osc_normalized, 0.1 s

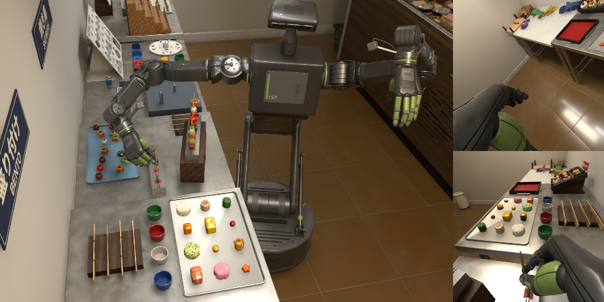R 440 -468 133, -10 63 -77, 99 15 0, 0, tips 15 41 125, 17 55 126, 6 44 70, -9 41 62, -22 40 56. L 482 290 431, 0 0 -100, -100 0 0, 96, tips 15 12 123, 21 -106 124, 4 -106 125, -13 -107 122, -28 -104 102. Base. Camera 1628 -174 1161, -78 -3 -63, -6 100 3

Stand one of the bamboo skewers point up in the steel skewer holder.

[0.000, 0.000, 0.000, 0.000, 0.000, 0.000, 1.00, 0.000, 0.000, 0.000, 0.000, 0.000, 0.000, 0.000, 0.000, 0.000, 0.000, 0.000, 0.000, 0.000, 0.000, 0.000, 0.000, 0.000, 0.000, 0.000, 0.000, 0.000, -1.00, 0.000, 0.000, 0.000, 0.000, 0.000, 0.000, 0.000, 0.000, 0.000, 0.000, 0.000, 0.000, 0.000, 0.000, 0.000, 0.000, 0.000, 0.000]
